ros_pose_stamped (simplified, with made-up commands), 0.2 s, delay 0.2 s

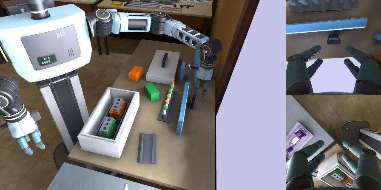R 362 -200 189, 0 0 -100, -100 6 0, 41, tips 19 -29 131, 19 29 131, -19 29 131, -19 -29 131. L 467 524 130, 0 0 -100, -54 84 0, 54, tips 19 35 131, 19 -35 131, -19 -35 131, -19 35 131. Base. Camera 878 -134 735, -60 45 -66, 60 80 0
right_pose: {position: {x: 0.3617, y: -0.2001, z: 0.1893}, orientation: {x: 0.686, y: -0.728, z: -0.002, w: 0.000}}
right_gripper: {position: 0.0414}
right_thumb: {thumb_x: 0.0186, thumb_y: -0.0286, thumb_z: 0.1313}
right_index: {index_x: 0.0186, index_y: 0.0291, index_z: 0.1311}
right_middle: {middle_x: -0.0186, middle_y: 0.0291, middle_z: 0.1314}
right_ring: {ring_x: -0.0186, ring_y: -0.0288, ring_z: 0.1308}
left_pose: {position: {x: 0.4670, y: 0.5245, z: 0.1297}, orientation: {x: 0.283, y: -0.959, z: -0.001, w: 0.002}}
left_gripper: {position: 0.0535}
left_thumb: {thumb_x: 0.0186, thumb_y: 0.0347, thumb_z: 0.1313}
left_index: {index_x: 0.0186, index_y: -0.0350, index_z: 0.1307}
left_middle: {middle_x: -0.0186, middle_y: -0.0348, middle_z: 0.1309}
left_ring: {ring_x: -0.0186, ring_y: 0.0349, ring_z: 0.1308}
base: {forward: 0.0000, left: 0.0000, turn_left: 0.000}

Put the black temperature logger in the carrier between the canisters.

right_pose: {position: {x: 0.3617, y: -0.1999, z: 0.1894}, orientation: {x: 0.686, y: -0.728, z: -0.002, w: 0.000}}
right_index: {index_x: 0.0186, index_y: 0.0291, index_z: 0.1312}
right_middle: {middle_x: -0.0186, middle_y: 0.0290, middle_z: 0.1314}
right_ring: {ring_x: -0.0186, ring_y: -0.0287, ring_z: 0.1309}
left_pose: {position: {x: 0.4657, y: 0.5256, z: 0.0848}, orientation: {x: 0.283, y: -0.959, z: 0.000, w: -0.003}}
left_gripper: {position: 0.0541}
left_index: {index_x: 0.0186, index_y: -0.0352, index_z: 0.1308}
left_middle: {middle_x: -0.0186, middle_y: -0.0356, middle_z: 0.1309}
left_ring: {ring_x: -0.0186, ring_y: 0.0351, ring_z: 0.1308}
base: {forward: 0.0000, left: -0.0001, turn_left: 0.000}
